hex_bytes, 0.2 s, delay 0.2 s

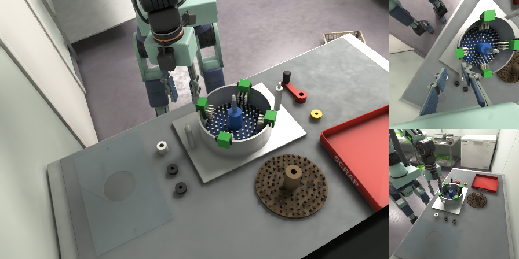R -108 560 531, 0 100 0, 97 0 -24, 45. Base. Camera 1578, -12 80 59, 99 14 0

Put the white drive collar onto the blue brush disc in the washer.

75273E8CF7F980C74EAC9800800800
